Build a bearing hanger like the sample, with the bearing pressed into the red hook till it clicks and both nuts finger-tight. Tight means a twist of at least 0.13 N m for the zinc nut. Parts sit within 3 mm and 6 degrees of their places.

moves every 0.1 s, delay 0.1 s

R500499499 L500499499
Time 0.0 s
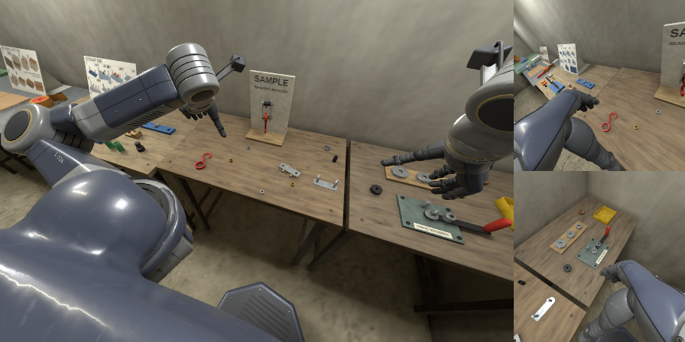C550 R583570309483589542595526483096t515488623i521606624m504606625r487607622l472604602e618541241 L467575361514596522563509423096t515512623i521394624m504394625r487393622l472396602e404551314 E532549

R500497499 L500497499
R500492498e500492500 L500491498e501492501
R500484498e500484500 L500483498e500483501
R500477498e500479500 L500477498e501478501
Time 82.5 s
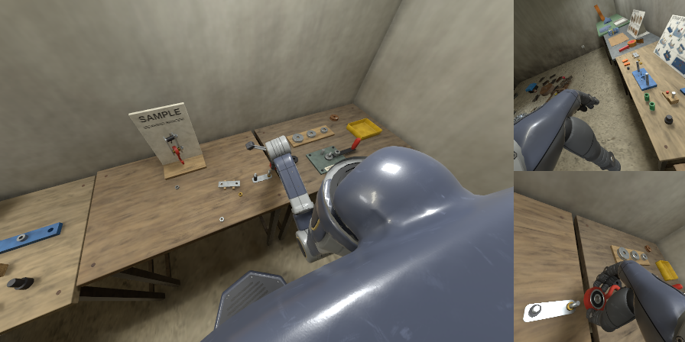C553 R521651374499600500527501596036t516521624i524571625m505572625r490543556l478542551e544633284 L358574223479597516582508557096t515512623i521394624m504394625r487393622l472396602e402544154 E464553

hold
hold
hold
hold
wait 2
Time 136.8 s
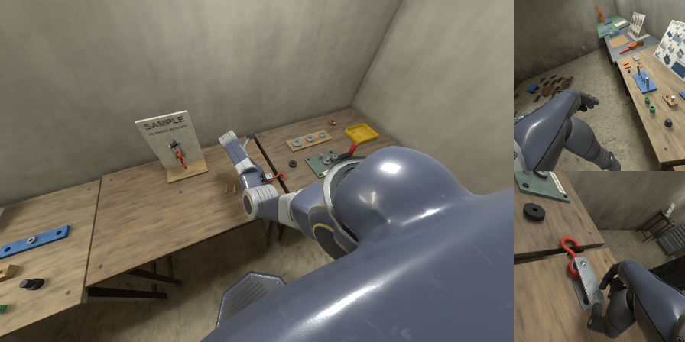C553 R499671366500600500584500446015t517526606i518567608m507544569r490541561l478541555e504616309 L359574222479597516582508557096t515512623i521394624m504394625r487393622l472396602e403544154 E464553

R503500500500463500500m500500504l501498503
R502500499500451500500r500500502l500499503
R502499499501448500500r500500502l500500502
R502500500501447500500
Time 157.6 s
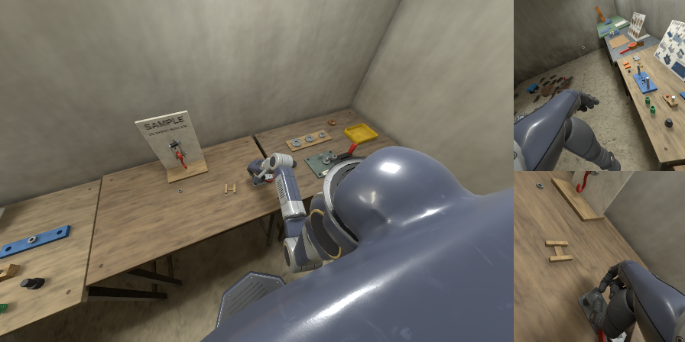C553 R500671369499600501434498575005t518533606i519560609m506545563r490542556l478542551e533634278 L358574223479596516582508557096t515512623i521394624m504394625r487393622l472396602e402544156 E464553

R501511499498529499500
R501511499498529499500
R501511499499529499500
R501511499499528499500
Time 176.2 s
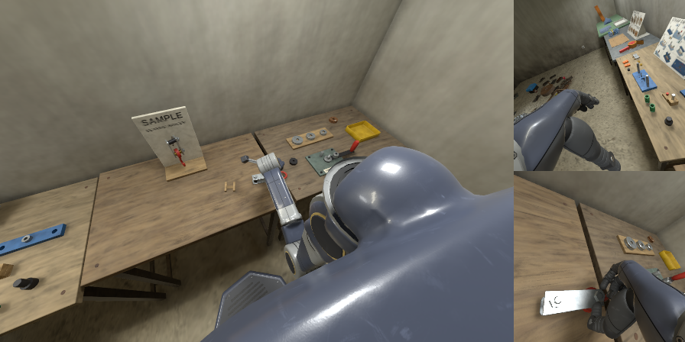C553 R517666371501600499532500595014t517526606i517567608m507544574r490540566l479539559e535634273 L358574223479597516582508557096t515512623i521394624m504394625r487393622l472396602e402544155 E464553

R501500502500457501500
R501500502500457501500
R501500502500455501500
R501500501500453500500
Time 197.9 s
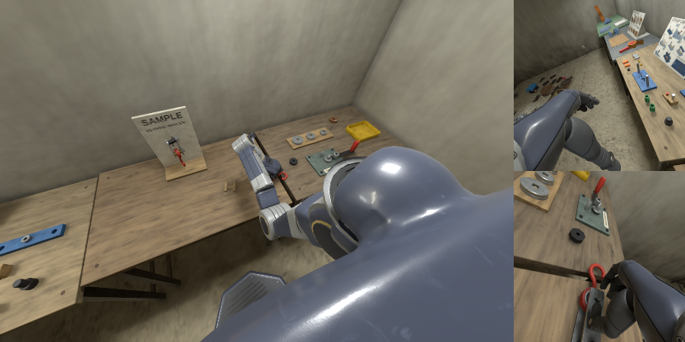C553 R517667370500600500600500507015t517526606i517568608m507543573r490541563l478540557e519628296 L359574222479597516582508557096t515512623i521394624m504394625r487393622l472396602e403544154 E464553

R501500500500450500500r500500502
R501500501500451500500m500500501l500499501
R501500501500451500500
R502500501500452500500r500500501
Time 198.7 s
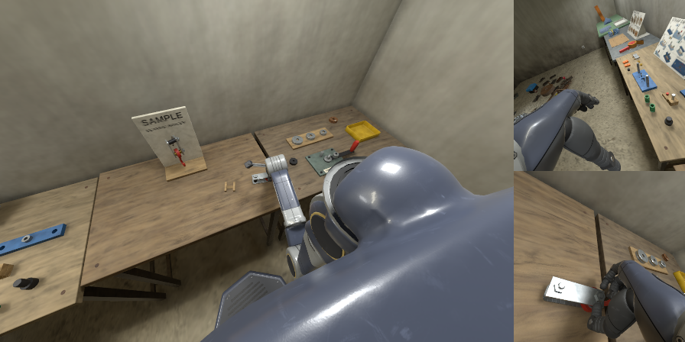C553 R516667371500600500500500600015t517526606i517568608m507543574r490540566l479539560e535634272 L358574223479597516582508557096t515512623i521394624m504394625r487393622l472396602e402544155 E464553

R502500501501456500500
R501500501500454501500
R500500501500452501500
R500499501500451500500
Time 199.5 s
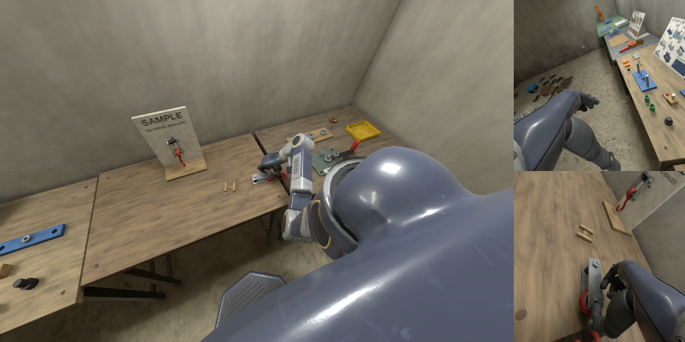C553 R516667371500600501401500514015t517526606i517568608m507543574r490540566l479539560e533629297 L358574223479597516582508557096t515512623i521394624m504394625r487393622l472396602e402544154 E464553

R501499499500451500500
R501499499500459500500
R501499499500478500500
R501499499500494500500
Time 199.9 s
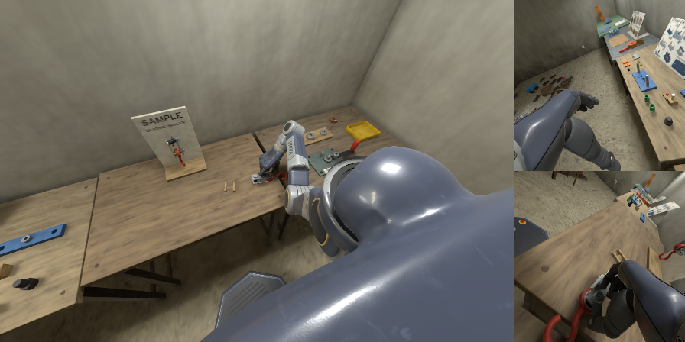C553 R516667371500600500416500445015t517526606i517568608m507543574r490540566l479539560e536621314 L358574222479597516582508557096t515512623i521394624m504394625r487393622l472396602e402544154 E464553

hold
hold
R500500500500499500500t501505500i501495500
R500500500500497500500
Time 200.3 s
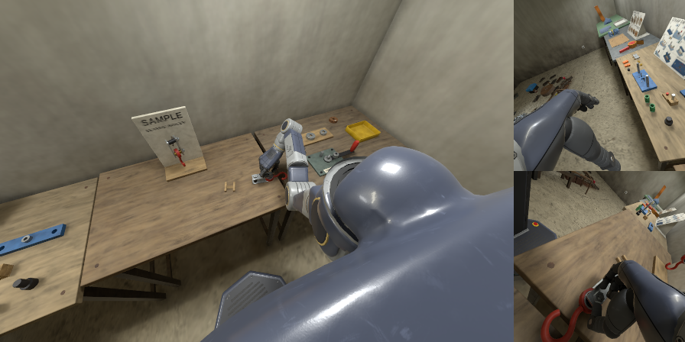C553 R516666371500600500419500441015t517526606i517568608m507543574r490540566l479539560e536620315 L359574222479597516582508557096t515512623i521394624m504394625r487393622l472396602e402544154 E464553

R500500499500496500500i500495500
R501500499500497500500t500502500i500495500
R501500499500497500500t499497500i500495500
R501499499500497500500i501495500
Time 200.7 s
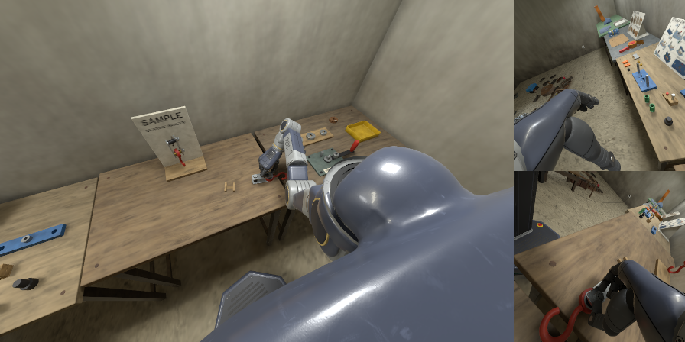C553 R516667371500600500422500437007t518530606i518562608m507543574r490540566l479539560e536619316 L358574222479597516582508557096t515512623i521394624m504394625r487393622l472396602e402544154 E464553

R500499499500497500500t500500499i500499499
R501500500500496500500t501504499i501498498m500500498r500500498l500501498
R501500500500496500500t501505499i501497498m500500497r500500497l501500497
R501499500500501500500m500500497r500500497l501500497
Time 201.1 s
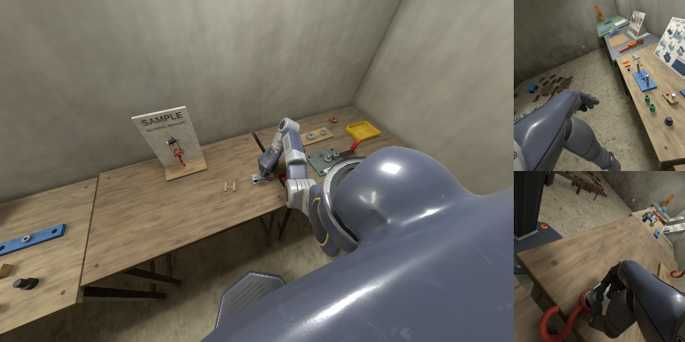C553 R516666371500600500425500434007t517529606i518559608m507543574r490540566l479539560e536619317 L359574222479597516582508557096t515512623i521394624m504394625r487393622l472396602e403544154 E464553

R501500500500520500500t500503499i500495498m500500497r500500497l500500497
R501500500501540500500m500500497r500500497
R502500500501550500500m500500497r500500497l500500498
R502500499500552501500i501495498m500500497r500500497l501501498
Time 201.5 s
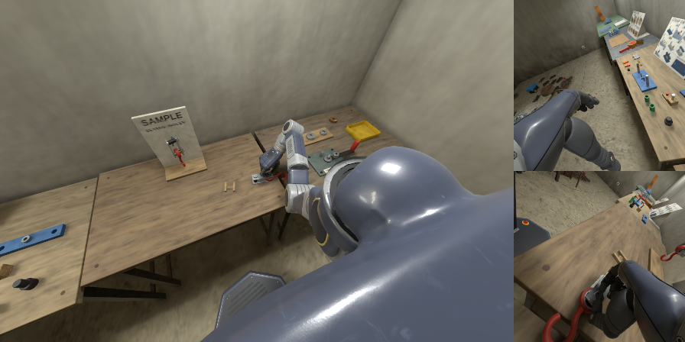C553 R516666371501600500410501457005t518532606i518560608m507544570r490540562l479539555e535623312 L359574222479597516582508557096t515512623i521394624m504394625r487393622l472396602e402544154 E464553

R502500499500551501500
R501501499500551500500m500500497r500501498l500501499
R501501499500552500500
R502501499500551500500
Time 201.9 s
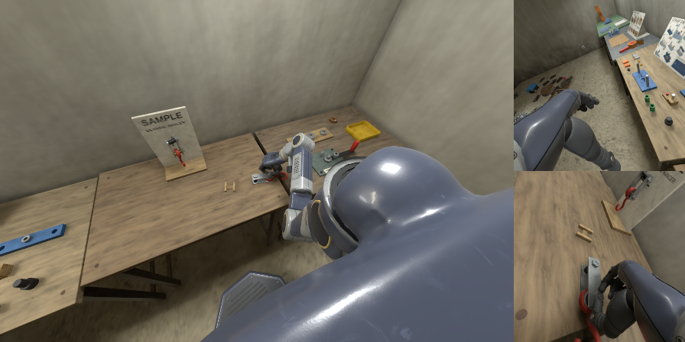C553 R516666371500600500406500534005t518532606i518560608m507544566r490540559l479540553e533631293 L358574223479597516582508557096t515512623i521394624m504394625r487393622l472396602e402544154 E464553

R502501499500549500500
R501501498501548500500m500501499r500501499l500501499
R501501498501546500500
R501501498500544500500
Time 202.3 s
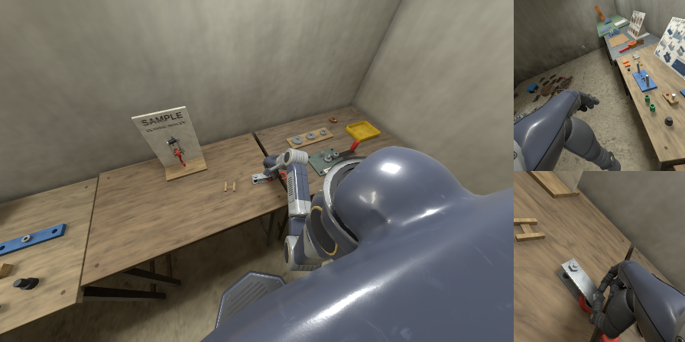C553 R517666371500600500455500589005t518532606i518560608m507544565r490541558l478541553e534634275 L358574223479597516582508557096t515512623i521394624m504394625r487393622l472396602e402544155 E464553

R501501499500543500500
R500501499500544500500
R500501498500545500500
R500501499500548500500
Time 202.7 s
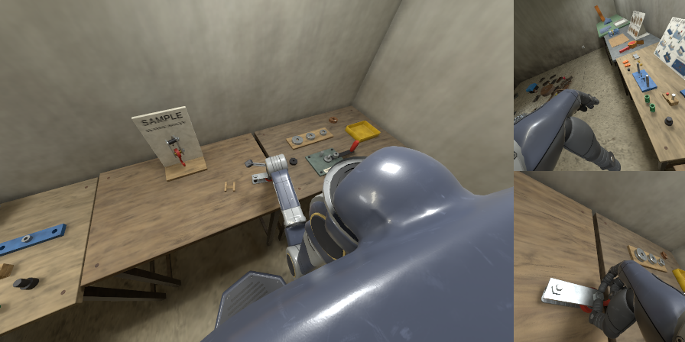C553 R517666371499600500520500598005t518532606i518560608m507545564r490542557l478542552e535634273 L358574223479597516582508557096t515512623i521394624m504394625r487393622l472396602e402544155 E464553

R500501499500550499500
R500501499500551499500
R500501499499552500500
R500500499499552500500e472486541
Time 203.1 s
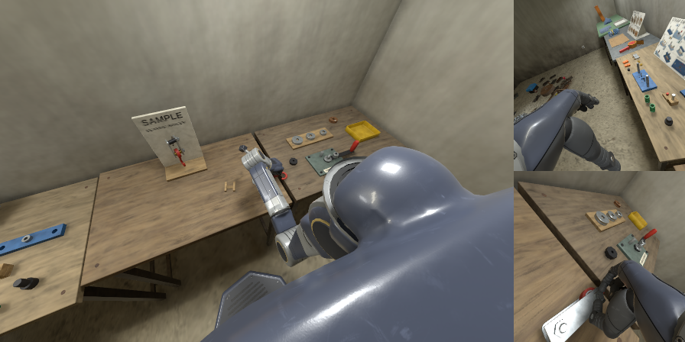C553 R517667371500600501581500558005t518532606i518560608m507545564r490542557l478542552e527633284 L358574223479597516582508557096t515512623i521394624m504394625r487393622l472396602e402544155 E464553

R500500499499551500500
R500500499499551500500
R500500499499547500500
R500500499499528500500
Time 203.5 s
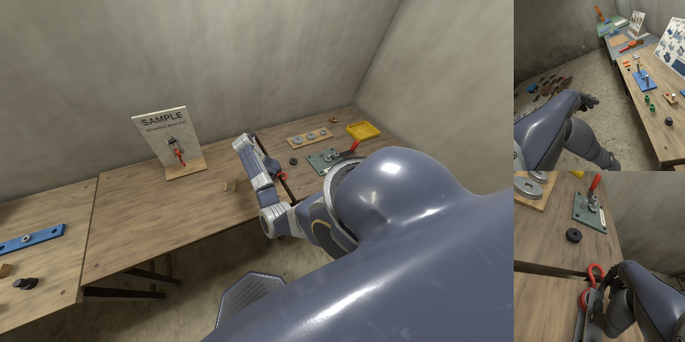C553 R517666370500600501599500484005t518532606i518560608m507545564r490542557l478542552e516625301 L358574223479597516582508557096t515512623i521394624m504394625r487393622l472396602e403544155 E464553

hold
hold
hold
R501500500500500500500t499501499i500496498
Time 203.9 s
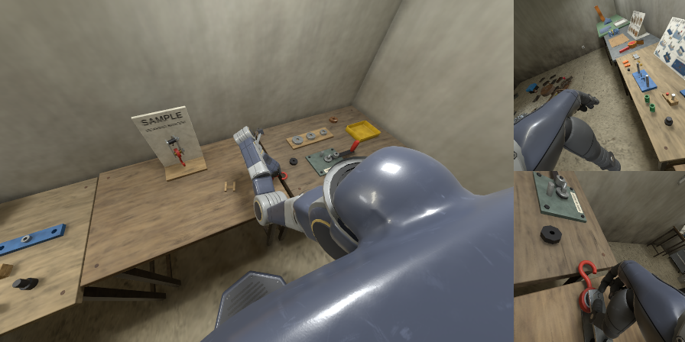C553 R516666370500600500592500460005t518532606i518560609m507545564r490542557l478542552e512621306 L359574222479597516582508557096t515512623i521394624m504394625r487393622l472396602e403544154 E464553

Rt499500500i500499500
Rt500499500i500501500
Rt500497500i500502500
Rt500496500i500504499
Rt500495500i499505500m500500501
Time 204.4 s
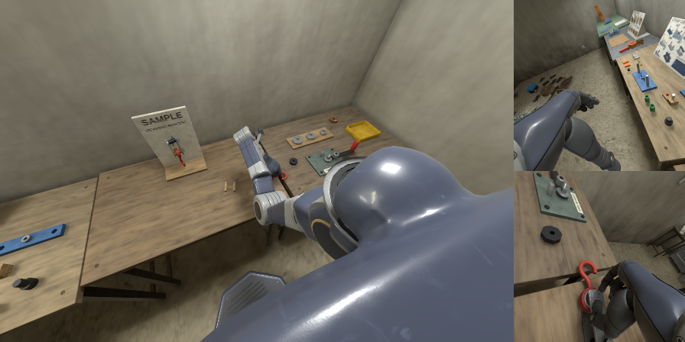C553 R516666370500600500592500460007t518531606i518561609m507545564r490542557l478542552e512621306 L359574222479597516582508557096t515512623i521394624m504394625r487393622l472396602e403544154 E464553

Rt500497500i499506500m500499505r500498503l500499503
Ri500503500m500500506r500497504
R501500499500495500500m500500506r500499506l501498505
R502500500500477500500m500500505
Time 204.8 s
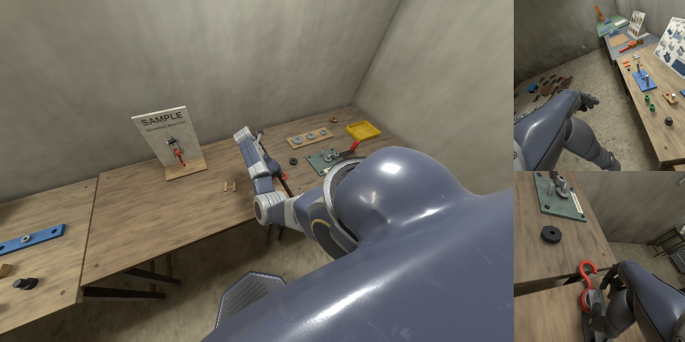C553 R516666370500600500592500461014t518526606i517567608m507544569r490539561l478540555e512621306 L359574222479597516582508557096t515512623i521394624m504394625r487393622l472396602e403544154 E464553

R502500500500459500500r500501503l501499503
R502499499500452500500r500500502l500500502
R502499500500451500500m499500501
R502500501500450500500l500500501
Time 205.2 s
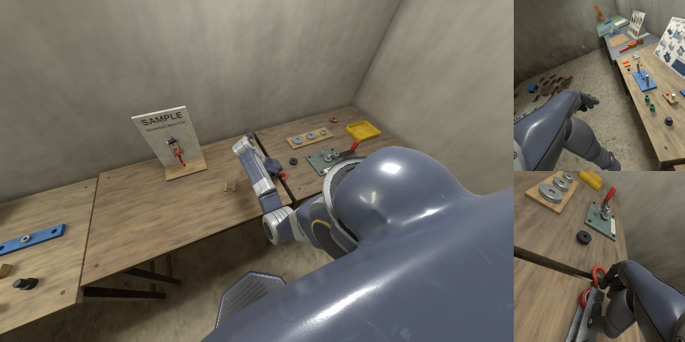C553 R517666370500600500598500521014t518526606i518567608m507544573r490540565l479539559e520628295 L359574222479597516582508557096t515512623i521394624m504394625r487393622l472396602e403544154 E464553

R502501501500450500500m500500501r500500501
R501500500500451501500
R501500500500451501500
R501500501501453500500
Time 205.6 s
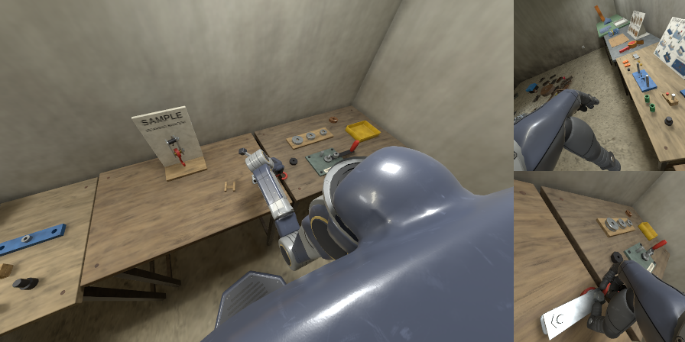C553 R517666370500600499564501577014t518526606i518567608m506544574r490540566l479539559e531634280 L358574223479597516582508557096t515512623i521394624m504394625r487393622l472396602e402544155 E464553

R501500501501455500500
R501500501500456501500
R501500502500457501500
R502500502500456501500
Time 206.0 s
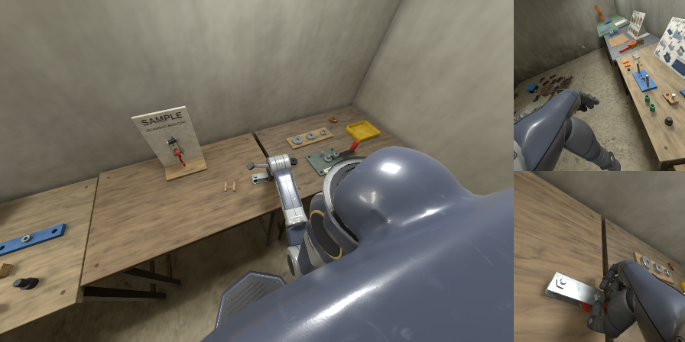C553 R517666371501600499491501600014t518526606i518567608m506544574r490540566l479539559e535634272 L358574223479597516582508557096t515512623i521394624m504394625r487393622l472396602e402544155 E464553

R502500501500455501500
R501500501500454501500
R500500501500452500500
R500499500500451500500
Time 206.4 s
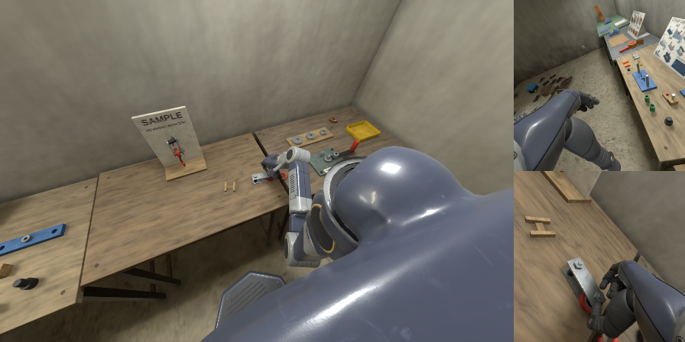C553 R516667371500600500436501577014t518526606i518567608m506544574r490540566l479539559e533634279 L358574223479597516582508557096t515512623i521394624m504394625r487393622l472396602e402544155 E464553

R500499500500450501500
R500499500500450501500
R500499499500451500500
R500500499500451500500
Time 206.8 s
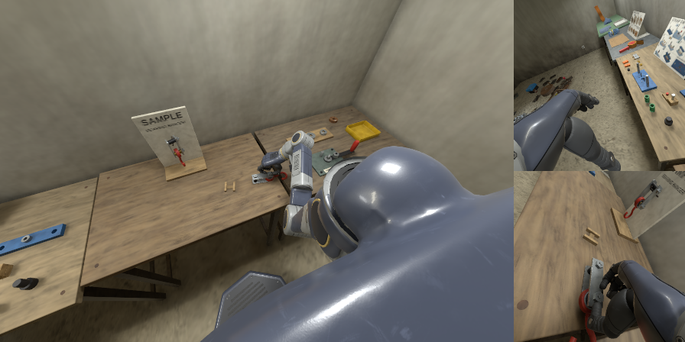C553 R516666371500600500401500511014t518526606i518567608m506544574r490540566l479539559e534629298 L358574223479597516582508557096t515512623i521394624m504394625r487393622l472396602e402544155 E464553

R500500499500450500500
R501499499500460500500
R501499499500480500500
hold
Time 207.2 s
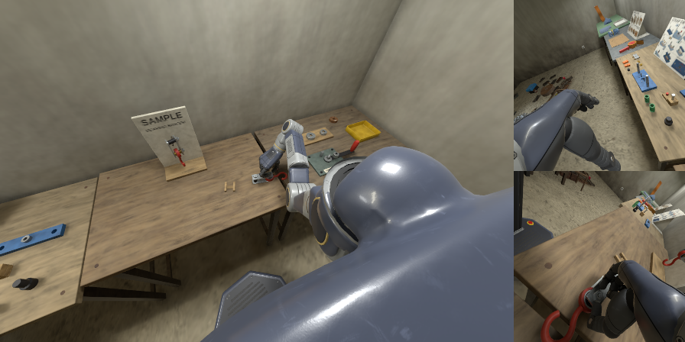C553 R516666371500600500419500442014t518526606i518567608m506544574r490540566l479539559e536621314 L358574222479597516582508557096t515512623i521394624m504394625r487393622l472396602e403544154 E464553

hold
R501499499500499500500t500503500i500496499
R501500499500498500500t500505500i500495499
R500500499500498500500i500495500
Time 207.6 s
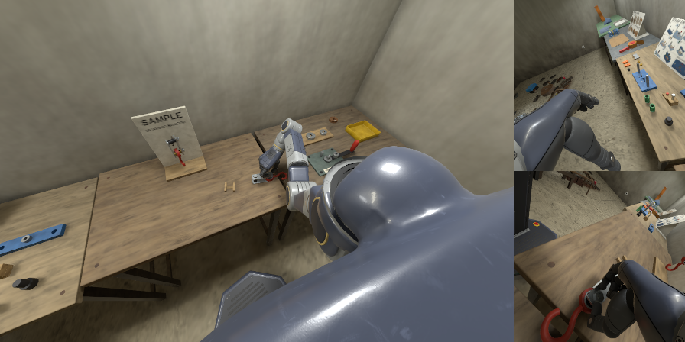C553 R516666371500600500420500439012t518528606i518565608m506544574r490540566l479539559e536620316 L359574222479597516582508557096t515512623i521394624m504394625r487393622l472396602e402544154 E464553

R500500499500498500500i501495500
R501500500500498500500t500498500i501495500
R501500500500503500500t500497500i501495500
R501500500500521500500t500499500i500499500
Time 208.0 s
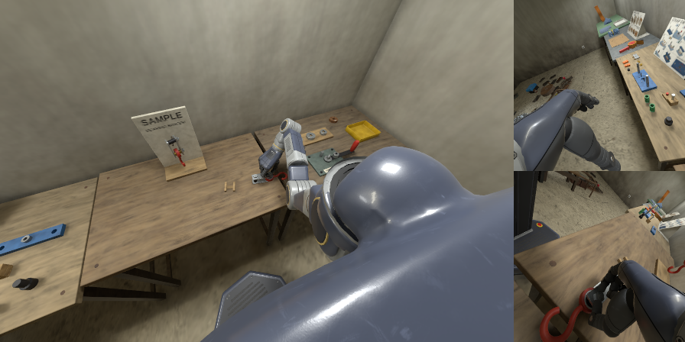C553 R516667371500600500422500438007t518530606i518560608m506544574r490540566l479539559e536620316 L358574222479597516582508557096t515512623i521394624m504394625r487393622l472396602e402544154 E464553

R501500500500540500500t500503499i500498498m500500498r500501498l500500499
R502499500500549500500t500504499i500498498m500500497r500500497l500500497
R502499500500550500500t500505499i500496498m500500497l501500497
R502500499500550500500i501495498m500500497r500500497
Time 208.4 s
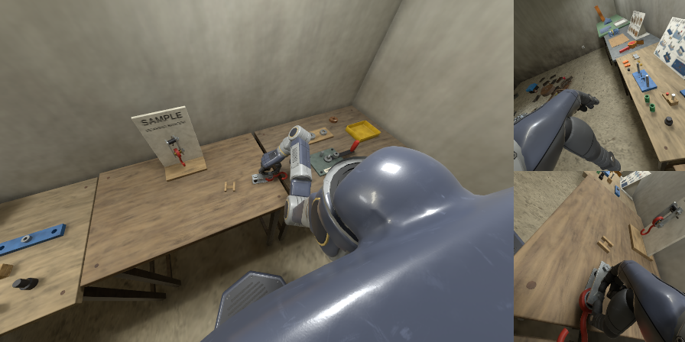C553 R516667371500600500400500493006t517531606i518560608m507544572r491540564l479539557e535626305 L359574222479597516582508557096t515512623i521394624m504394625r487393622l472396602e402544154 E464553

R502500499500550500500m500500497r500500497l501501498
R502500499500550500500m500500497l500500498
R502500499501549500500m500500497r500500497l500500498
R501500498501548500500
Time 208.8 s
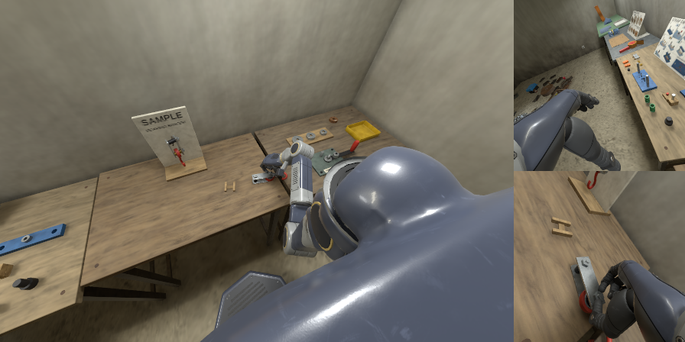C553 R517666371500600499424501565006t517532607i518560608m507544568r491540561l479540555e533633286 L358574223479597516582508557096t515512623i521394624m504394625r487393622l472396602e402544155 E464553

R501500498500546500500m500500497r499501498l500501498
R501500499500544500500
R500500499500544500500
R500500499500544500500m500501499r500501499l500501499
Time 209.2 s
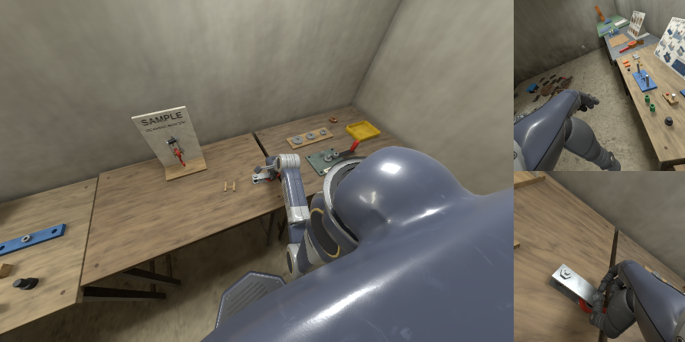C553 R517666371500600499483501599005t517532607i518560609m507544565r490541558l479540553e535634272 L358574223479597516582508557096t515512623i521394624m504394625r487393622l472396602e402544155 E464553

R500500499500545500500
R500500499500546499500
R500500499500548499500
R500500499500550500500
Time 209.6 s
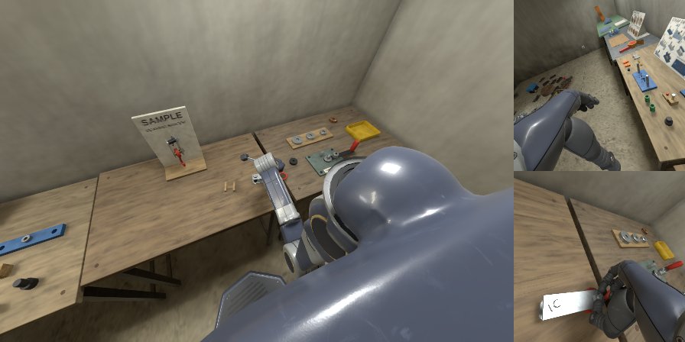C553 R517666371499600500542500591006t517532607i518560609m507545564r490541558l478541552e534634275 L358574223479597516582508557096t515512623i521394624m504394625r487393622l472396602e402544155 E464553

R499500499500550500500
R499500499499550500500
R499500499499550500500
R499500499498542500500
